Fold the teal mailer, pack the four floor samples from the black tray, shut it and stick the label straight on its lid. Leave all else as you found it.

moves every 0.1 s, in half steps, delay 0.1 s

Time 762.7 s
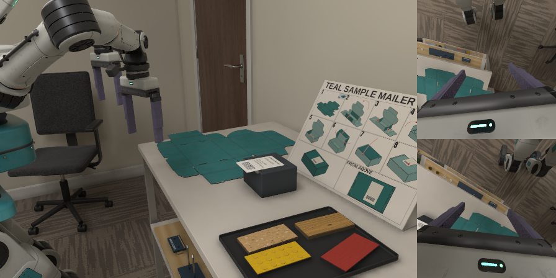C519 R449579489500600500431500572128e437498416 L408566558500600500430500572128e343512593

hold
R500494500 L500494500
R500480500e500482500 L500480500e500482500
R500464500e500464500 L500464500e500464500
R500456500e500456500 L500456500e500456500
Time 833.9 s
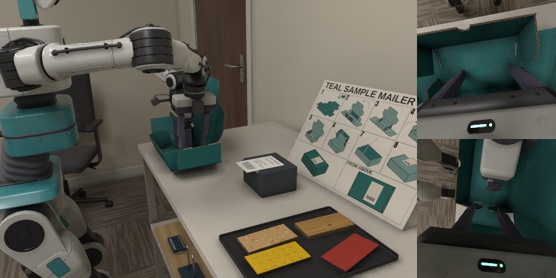C519 R482597512490599511593505537061e471514433 L472615544500600500465500594127e420525593

R503530497501502498500
R501526498501500496489
R499528497501500498500
R495524496501500498500
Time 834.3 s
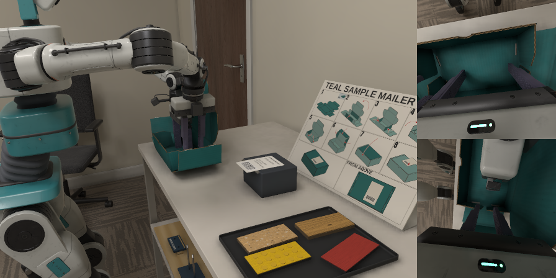C519 R483599512494599513593501536038e471514432 L472615544500600500465500594127e420525593

R495524496
R495524496497500503500
hold
hold
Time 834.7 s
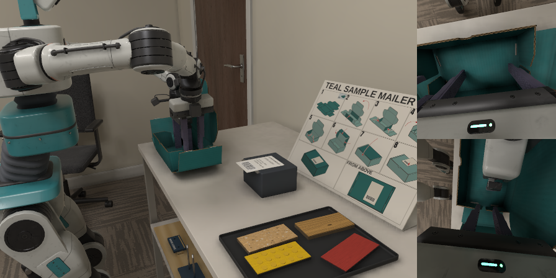C519 R483599512497599515593498536038e471514431 L472615544500600500465500594127e420525593

L498516506500500500460
L496490509500500500460
L493450517500500500460e491462522
L492414520e483444532
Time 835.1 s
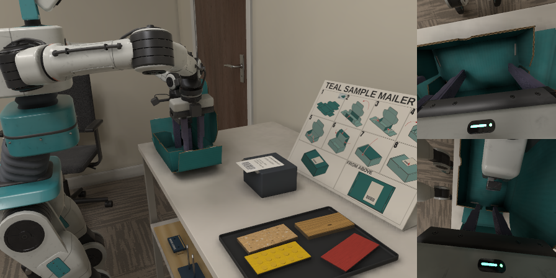C519 R483599512496599514593498536037e471514431 L471615545500600500465500594128e419524594

L486410531496500500460e471450546
L480418544492500499473e460456557
L475426557494500500500
L471434566496500500500
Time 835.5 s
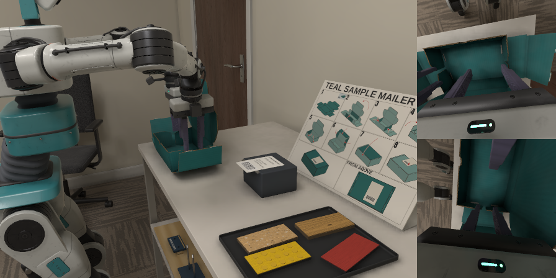C519 R483599512496599514593498536037e471514431 L468596552502600497465503593087e413513604

L470450576501500503500
L468464586507500505500
L469474589507500505500e450480540
L468480591505500504500
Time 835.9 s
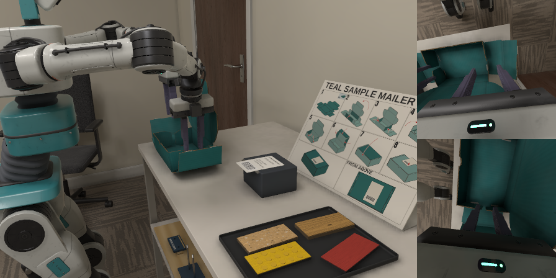C519 R483599512496599514593498536037e471514431 L460583570501600498465502594062e398507618

L465484594
L467488594
L467490594502500501500
L467496588e439498529
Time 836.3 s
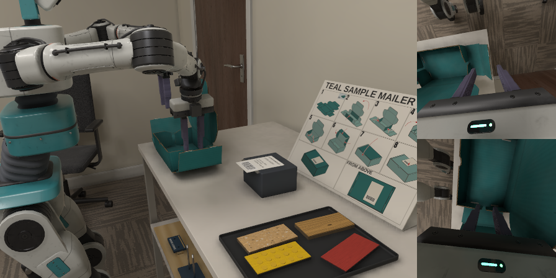C519 R483599512496599514593498536037e471514431 L453579588500600499465501594062e388506625

L474522569
L486552546
L496574522
L500578504
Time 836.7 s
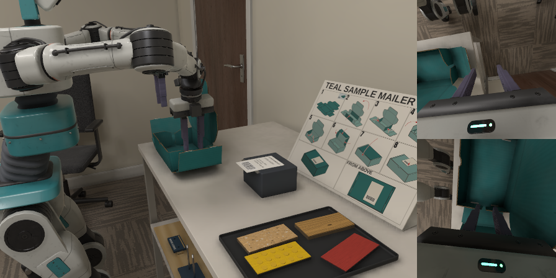C519 R483599512496599514593498536037e471514431 L447584603501600499465501594062e378509630

L503572497
L503558497
L503534499
hold
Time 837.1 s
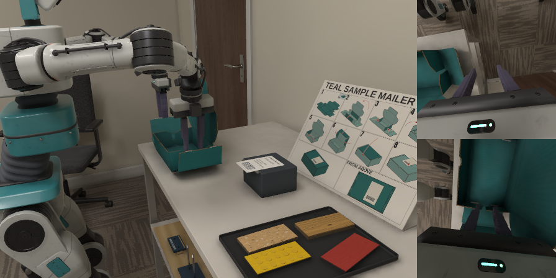C519 R483599512496599514593498536037e471514431 L447599604500600500465500594062e379516630

hold
hold
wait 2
L501500498
hold
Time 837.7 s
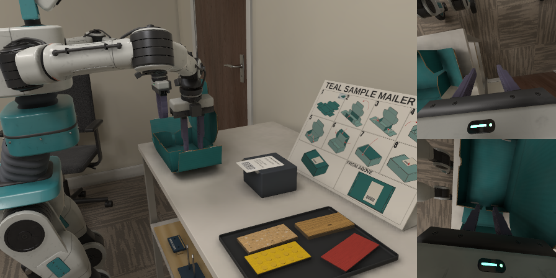C519 R483599512496599514593498536037e471514431 L447600604500600500465500594062e379516630

hold
hold
L509494484
L514488469
L515486467e524484488
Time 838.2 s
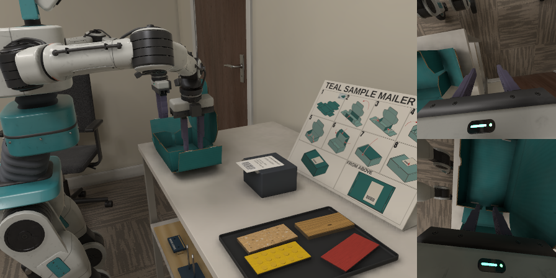C519 R483599512496599514593498536037e471514431 L448599601501600500465500594062e381515629

L512490470e519488490
L515496467494500498500e513502494
L515506463488500497500e510508496
L517508462487500495500
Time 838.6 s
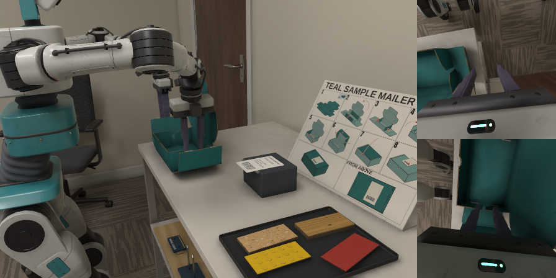C519 R483599512496599514593498536037e471514431 L451597594501600497465503593062e385514628

L517506462485500494500
L519498454478500491500
L521492448470500490500
L522492444466500489500
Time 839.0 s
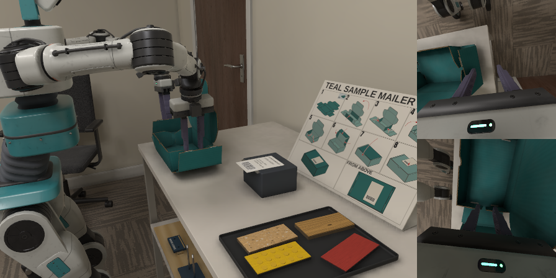C519 R483599512496599514593498536037e471514431 L455597585507598483465518592062e384517629

L524500441466500489500
L524508441468500487500
L523516442474500490500e501526498
L521516448481500493500e511520494
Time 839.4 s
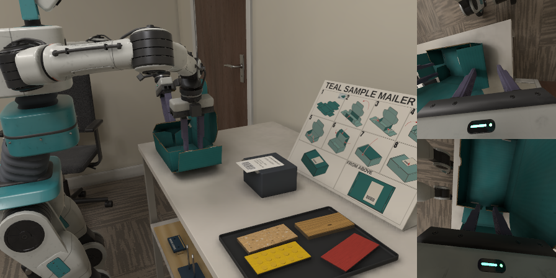C519 R483599512496599514593498536037e471513431 L459597572516590460468543584062e382523629

L519516452489500496500e519514490
L518516455494500498500
L516516459499500502497
L513518473513500505500
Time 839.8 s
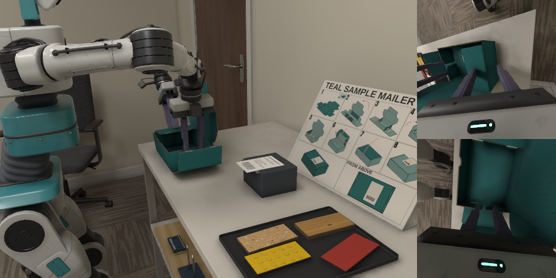C519 R483599512496599514593498536037e471514431 L463600562518587453469550581062e387526627

L506520490524500510493
L503518499532500513500
L501518503533500513485
L501518503532500513500
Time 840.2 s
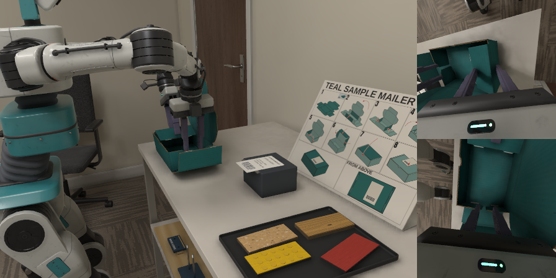C519 R483599512496599514593498536037e471514431 L464603560511595471466531589049e398521620

L501518503530500510490e549478457
L500522506529500509500e545482458
L500522504524500510490e536492463
L499524508517500507500e526500472
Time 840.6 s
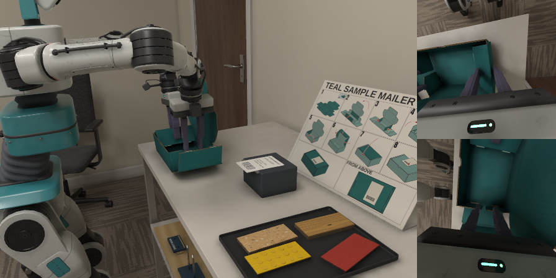C519 R483599512496599514593498536037e471514431 L464606561504599491464510593039e406517613

L500526504509500504490
L497526507
L498528506498500499490
L497530507498500499490
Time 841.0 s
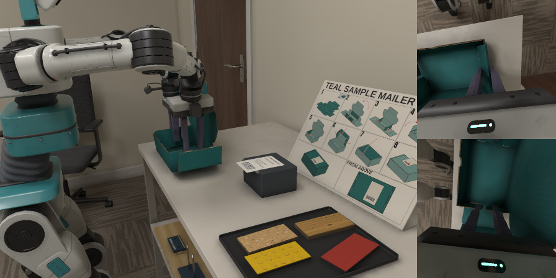C519 R483599512496599514593498536037e471514431 L463608563500600501464500593022e409517609

L499528504499500502493
hold
hold
hold
